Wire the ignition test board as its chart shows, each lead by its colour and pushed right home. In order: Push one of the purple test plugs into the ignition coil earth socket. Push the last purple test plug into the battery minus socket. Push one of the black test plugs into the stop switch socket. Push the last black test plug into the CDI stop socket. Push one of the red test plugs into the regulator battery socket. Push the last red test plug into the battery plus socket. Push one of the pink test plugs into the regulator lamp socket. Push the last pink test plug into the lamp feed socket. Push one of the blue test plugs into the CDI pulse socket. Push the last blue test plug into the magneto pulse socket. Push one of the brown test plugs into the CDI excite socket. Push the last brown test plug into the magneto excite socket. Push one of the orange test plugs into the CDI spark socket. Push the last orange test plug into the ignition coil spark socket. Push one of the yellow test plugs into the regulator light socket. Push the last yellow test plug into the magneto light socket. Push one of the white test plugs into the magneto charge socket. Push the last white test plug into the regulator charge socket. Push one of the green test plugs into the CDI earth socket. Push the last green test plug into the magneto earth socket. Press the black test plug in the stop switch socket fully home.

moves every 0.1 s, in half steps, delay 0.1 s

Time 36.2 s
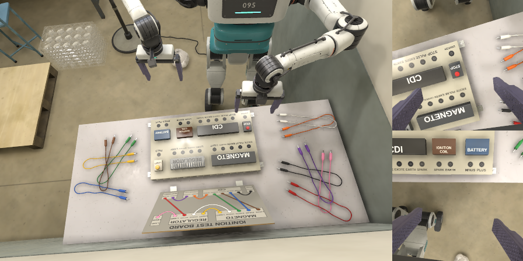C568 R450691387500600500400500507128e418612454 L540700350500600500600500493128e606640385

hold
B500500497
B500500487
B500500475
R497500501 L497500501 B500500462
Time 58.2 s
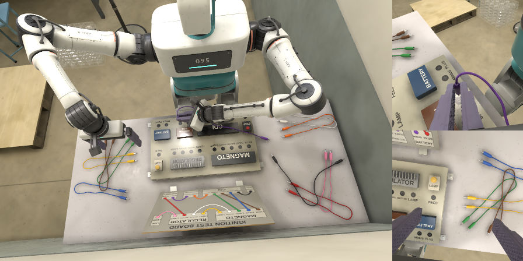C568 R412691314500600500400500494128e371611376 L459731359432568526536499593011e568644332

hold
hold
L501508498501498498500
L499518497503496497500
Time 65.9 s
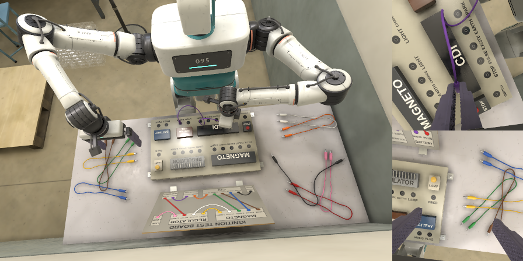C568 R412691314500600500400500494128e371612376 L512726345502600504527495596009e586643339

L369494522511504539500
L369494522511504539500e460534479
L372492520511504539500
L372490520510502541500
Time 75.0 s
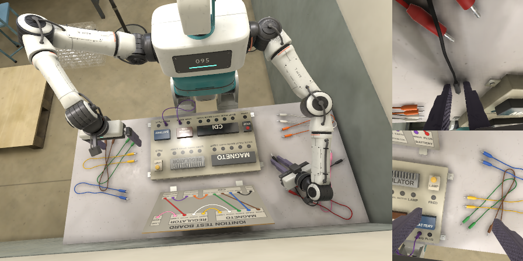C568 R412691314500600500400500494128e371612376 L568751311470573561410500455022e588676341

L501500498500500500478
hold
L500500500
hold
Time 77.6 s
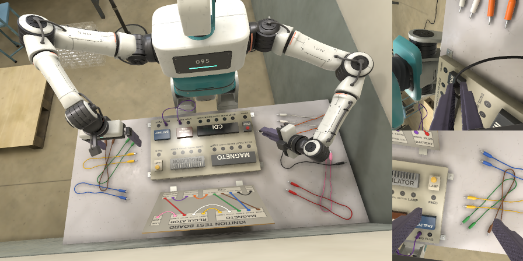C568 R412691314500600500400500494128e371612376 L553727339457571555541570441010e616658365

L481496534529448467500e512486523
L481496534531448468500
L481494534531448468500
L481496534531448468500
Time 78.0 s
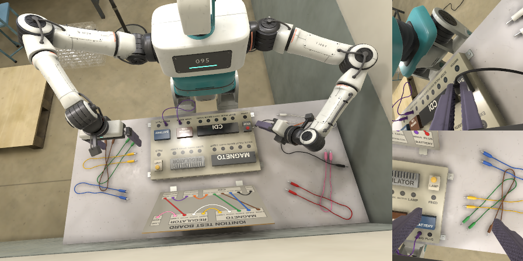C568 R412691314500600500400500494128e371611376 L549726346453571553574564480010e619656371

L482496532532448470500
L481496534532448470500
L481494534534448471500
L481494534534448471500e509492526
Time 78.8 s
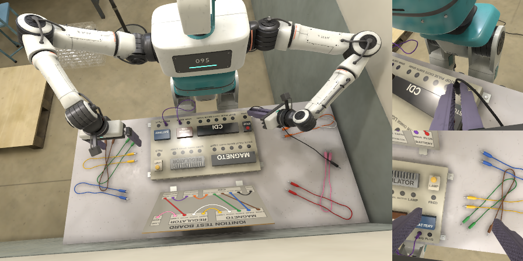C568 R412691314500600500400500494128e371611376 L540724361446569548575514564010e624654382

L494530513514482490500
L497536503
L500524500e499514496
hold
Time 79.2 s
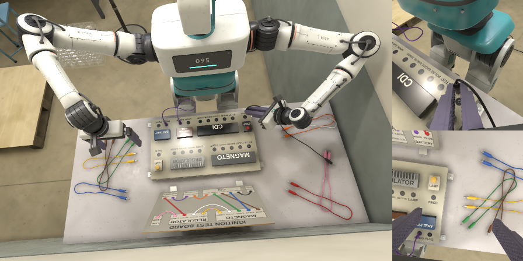C568 R412691314500600500400500494128e371611376 L538730364444568548565500576010e624656382

L500500500
hold
hold
hold
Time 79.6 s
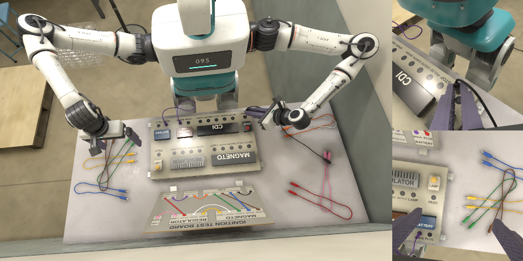C568 R412691314500600500400500494128e371612376 L538731364445568548565500576010e624657383

L501510496501498498500
L500520494
L499524496
L501520498
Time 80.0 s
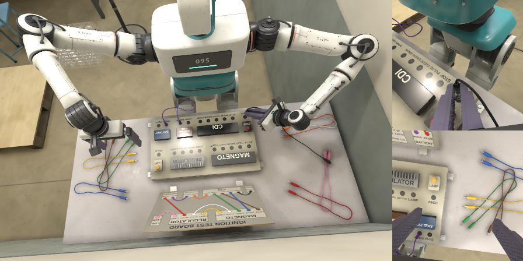C568 R412691314500600500400500494128e371612376 L539733364445568548565499576010e624657381

L500516500
L500514500
L501512498
L501514498
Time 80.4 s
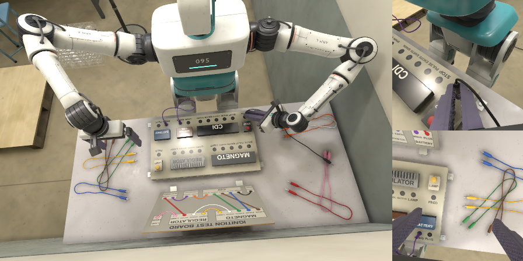C568 R412691314500600500400500494128e371612376 L539737363445569547565499576010e623658380

L503522499499500497500
L503530497497500495500
L506538495495500494500
L508542494494498494500
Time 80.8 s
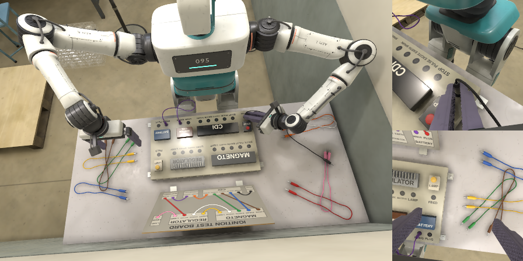C568 R412691314500600500400500494128e371612376 L538740363445568548565499576010e622659378

L508536494
L506536495
hold
L505526497494500492500
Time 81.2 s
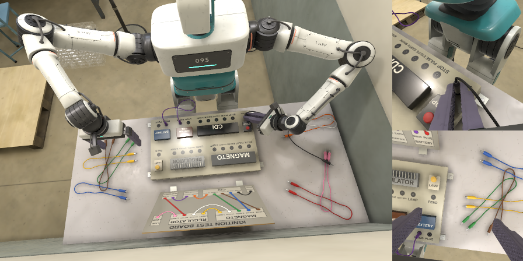C568 R411691314500600500400500494128e371612376 L538742363444568548565499576011e622660378

L503514499495500494500
L503504499499500496500
L502502501499500497500
hold
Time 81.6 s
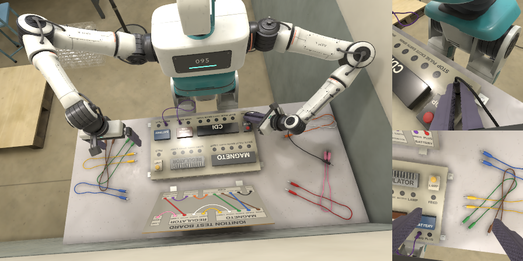C568 R412691314500600500400500494128e371612376 L538743363445568548565499576010e622661378

hold
hold
L503502499501500498511
hold
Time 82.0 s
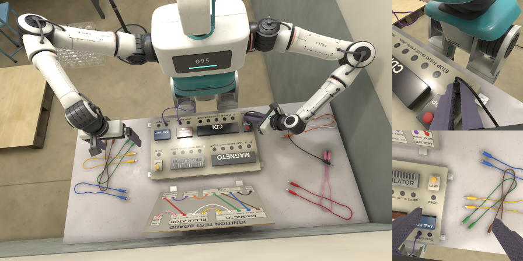C568 R412691314500600500400500494128e371612376 L538743363445569547565499576010e622660378

hold
L501502498
L499500491
L504486487
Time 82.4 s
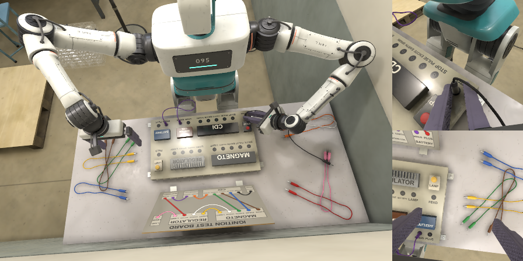C568 R412691314500600500400500494128e371612376 L539742364445569548565498576021e623660379

L513468479
Re498500499 L527440473495498494500e507474523
L538422472492500487500e511466533
L561432460483500474500e510470535
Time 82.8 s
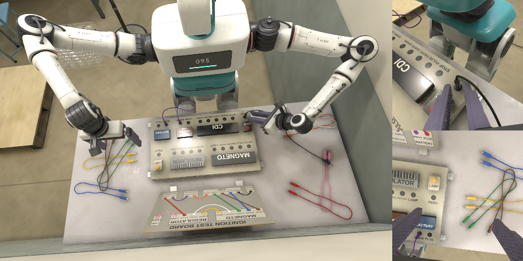C568 R412691314500600500400500494128e371612376 L543733360447571546564498577021e623658381

L585456445475500461500e506476527
L603482434469500452500e504478520
L613502429464498447500
L618508424461498444500
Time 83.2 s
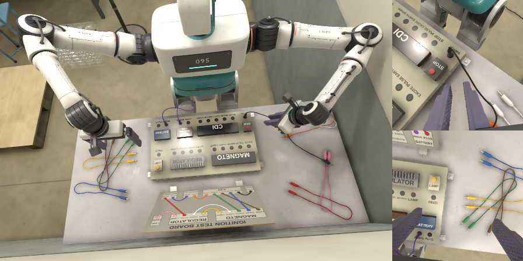C568 R412691314500600500400500494128e371612376 L562725347472592529563495578021e625652387

L619510422461498444500
L619514422461498446500
L619516422459498445500
L616520424459498445500
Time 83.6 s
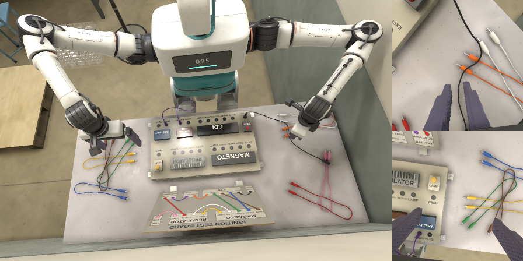C568 R412691314500600500400500494128e371612376 L588727331511599500559494581021e626652390

L614524425458498447500e501506498
L611526426459500449500e501514496
L606526429461500452500e501526490
L588532442466500460500e500528485
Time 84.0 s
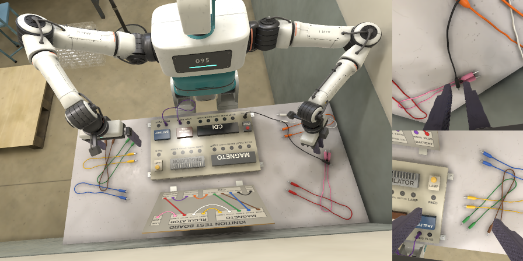C568 R412691314500600500400500494128e371612376 L613732315547584472555497583021e626654390

L562536457474502471500e496522478
L533542477485502483500e494518479
L511544493
L500528500
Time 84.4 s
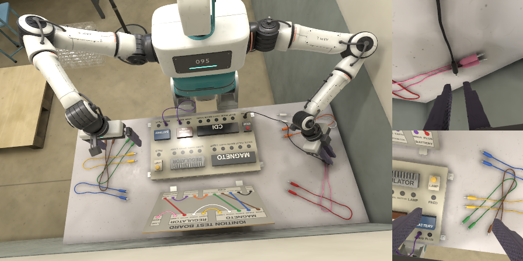C568 R412691314500600500400500494128e371612376 L624740307561569460555500584021e625659386

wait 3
L500502500
hold
L500502500
hold
hold
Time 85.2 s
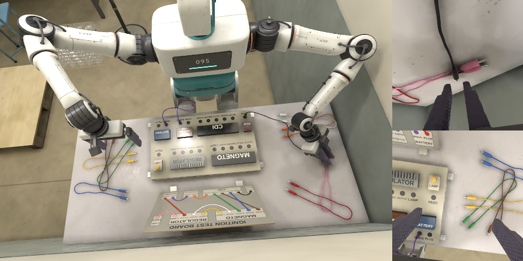C568 R412691314500600500400500494128e371612376 L624742307561568460555500583021e625660385

hold
L500500500500500500497
hold
L495504503
L484510505
L481518507500498500500
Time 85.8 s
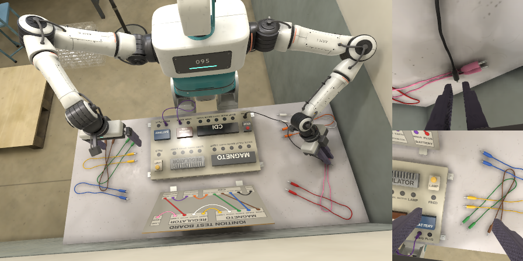C568 R412691314500600500400500494128e371612376 L623743307561568460555500583018e625660384

L486528506
L492532504
L497528501e494520492
L500520500500500500503
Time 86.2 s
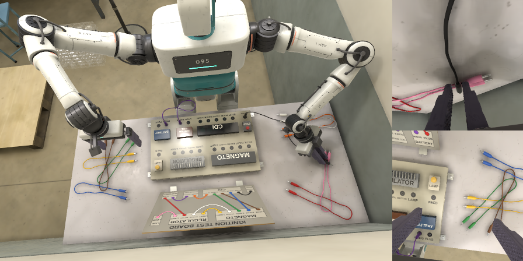C568 R412691314500600500400500494128e371612376 L620749308561568460554500584018e623661380

hold
L503502499
L509500499
L514500494
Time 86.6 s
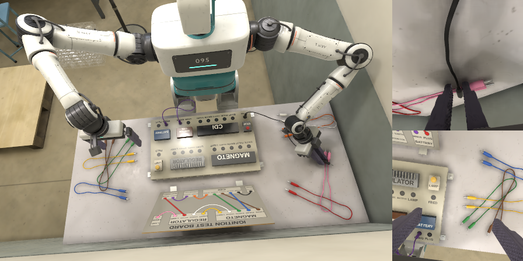C568 R412691314500600500400500494128e371611376 L621751308561568460554500584021e623664380

L516500490
L516502488
L516504490
L514506494
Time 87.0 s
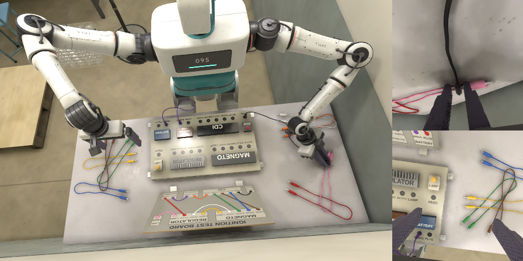C568 R412691314500600500400500494128e371611376 L624750306561568460554500584021e623663381

hold
hold
L503508499
hold
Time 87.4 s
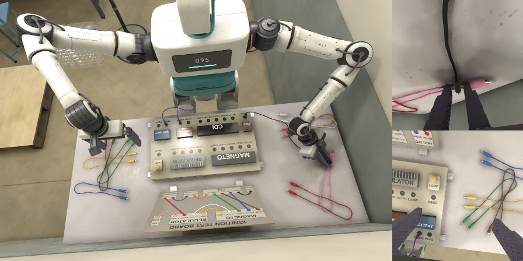C568 R411691314500600500400500494128e371611376 L625750306562568460554500584021e623663381

hold
L505508497
L505508497499502502479
hold
hold
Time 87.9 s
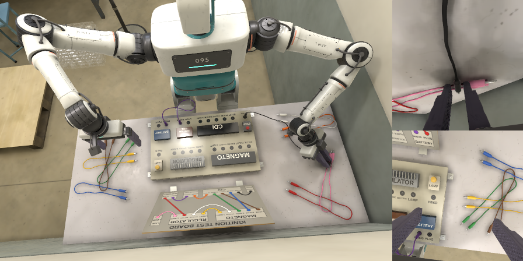C568 R411691314500600500400500494128e371611376 L625750305562568460554500584021e623663381

hold
L503502499500500500500
hold
hold
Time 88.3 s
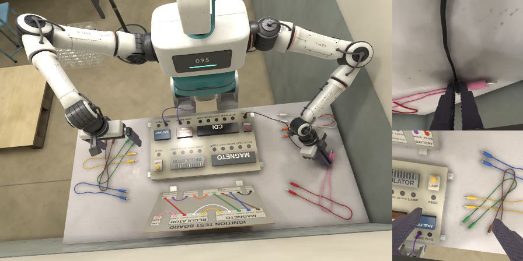C568 R412691314500600500400500494128e371611376 L625750305561568460555500584011e623663381

L500502500
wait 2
L500484500
L495464503501500503500
L477444512503500509500
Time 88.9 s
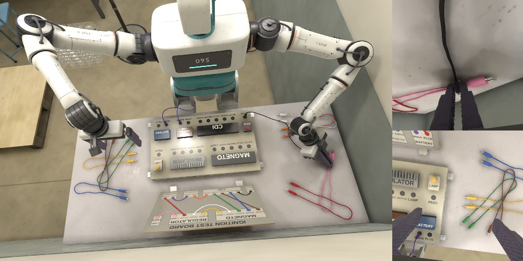C568 R412691314500600500400500494128e371611376 L625748305561568460555500584011e624663382

L454432525505498516500
L434428536507498523500
L418432546512498529500
L406446552516498536500
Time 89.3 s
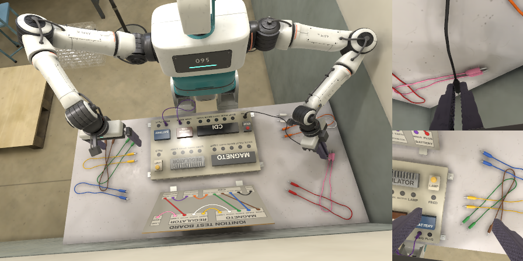C568 R412691314500600500400500494128e371611376 L614734311551578464554504584011e626659390

L396460557518498543500
L388478561520496548500
L383490566523496553500
L381496565524496556500
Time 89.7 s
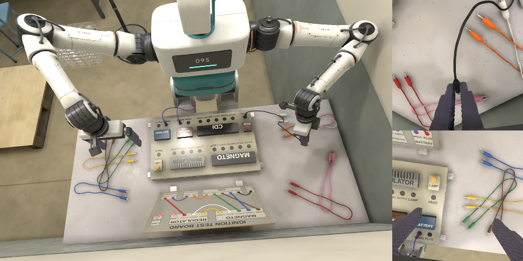C568 R412691314500600500400500494128e371611376 L591726324523594476550510586011e627657395

L381496565526496557500
L378494566529496555500
L378492568529494555500
L378490566529494553500
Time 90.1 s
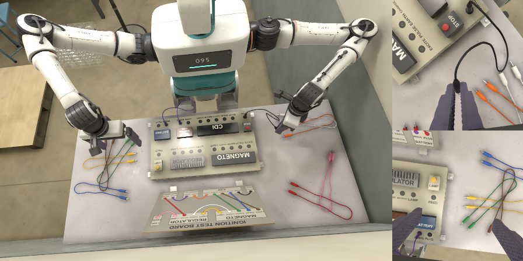C568 R412691314500600500400500494128e371611376 L566725339484599495543511590011e627657398

L380490567531496554500
L380488567531496554500
Re502500501 L385486564532496552500e499502489
L395488559531498548500e498502480
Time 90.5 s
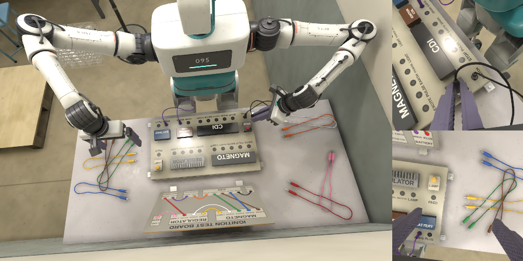C568 R412691314500600500400500494128e371611376 L540722354448584515536506593011e627658398

L412496548527498540500e497508476
L441526534519498527500e496512473
L472552516510498514500
L490556505
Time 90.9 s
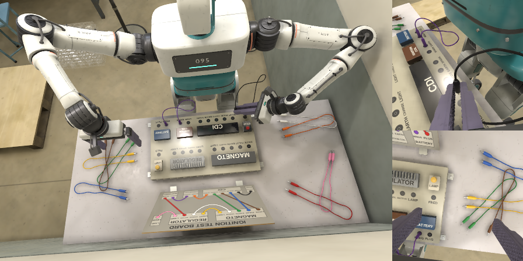C568 R412691314500600500400500494128e371611376 L524725363429565527535499594011e626659392

L497546501
L500526500
hold
hold
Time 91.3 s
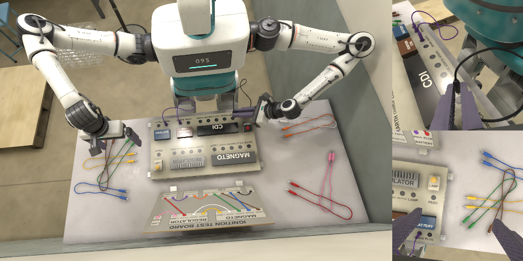C568 R412691314500600500400500494128e371611376 L523733363428564527535499594011e626661389

hold
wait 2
L502498501
hold
hold
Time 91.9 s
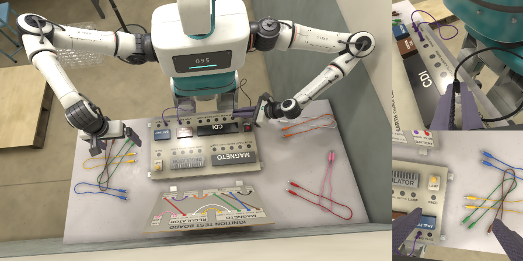C568 R412691314500600500400500494128e371611376 L524732363428564527535499594011e626661389

hold
L499512497499500502500
L499524496
L499526497
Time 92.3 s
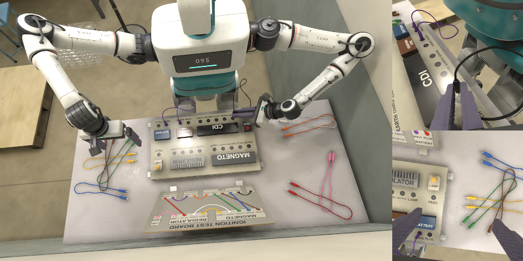C568 R412691314500600500400500494128e371611376 L523734363428564527535499594011e626662389

L500522500
L500516500500500500500
L500512500
L500512500
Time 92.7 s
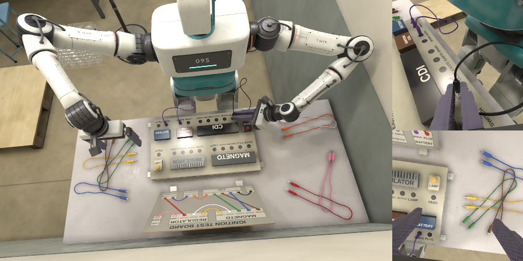C568 R412691314500600500400500494128e371611376 L523738362428564527535499594011e625663387

L500516500
L503522499499500497500
L505528497499500496500
L507536498498500493500
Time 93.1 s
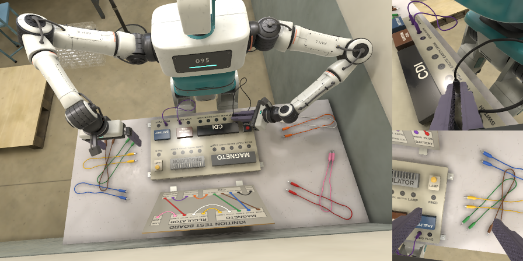C568 R412691314500600500400500494128e371611376 L523742363428564527535499594011e625664386

L508542496496500492500
L508536496
L508538496
L507538498
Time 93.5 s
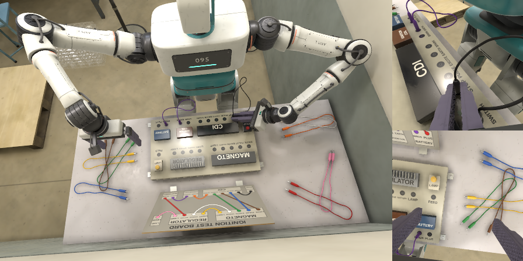C568 R411691314500600500400500494128e371611376 L523743363428564527535500594011e624665385

L505536497
L503526499500498494500
L503514499501498496500
L503512499501498498500
hold
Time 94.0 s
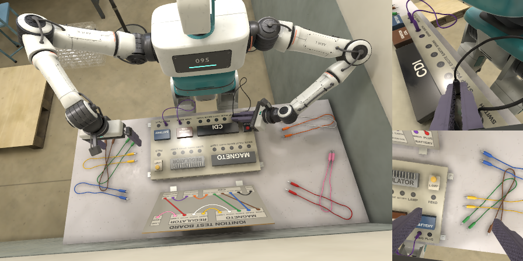C568 R412691314500600500400500494128e371612376 L523743363428564527535500594011e624665385

hold
hold
L501512498501500498511
hold
hold
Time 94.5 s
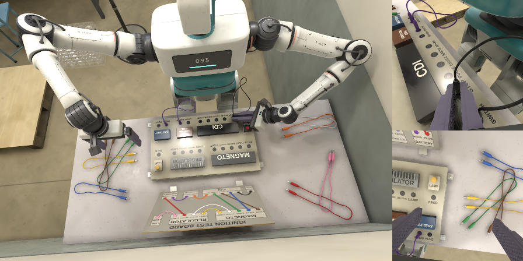C568 R412691314500600500400500494128e371611376 L523743363428563528535500594010e624665385

hold
hold
hold
L503510497
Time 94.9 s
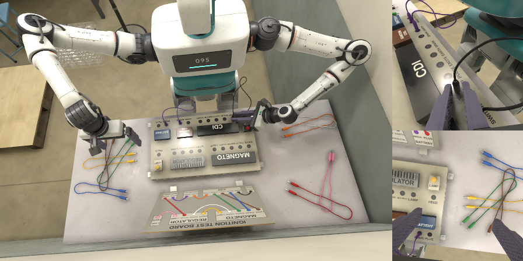C568 R412691314500600500400500494128e371611376 L523743363428564528536499593019e624665385

L511498493
L521478488498500499500
L531444474489504501500
L536418465481512500500
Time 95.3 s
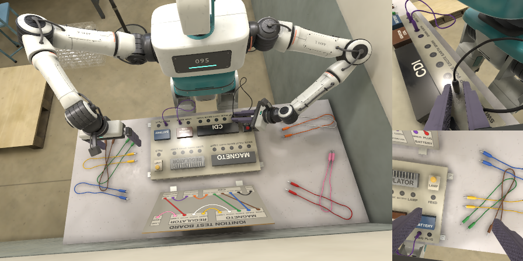C568 R411691314500600500400500494128e371612376 L525741362429564528536499593021e625665386

L535416456470524501500
L533432448460536500500
L535464442452544499500e496482478
L536492440449548501500e494486471
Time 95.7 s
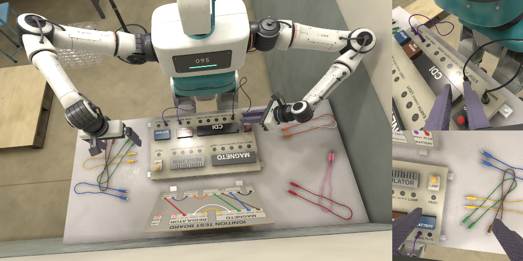C568 R412691314500600500400500494128e371611376 L532725353433570526551518584022e626660390

L536502440452550499500
L538504441454552498500
L538504441454554498500
L538504441457554497500
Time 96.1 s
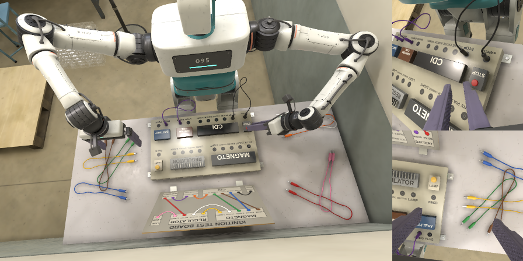C568 R412691314500600500400500494128e371611376 L540724340442579522577543548022e624658384

L538504441459556496500
L538504439459558496500
L538506439461558496500e485490468
L538506441464558495500
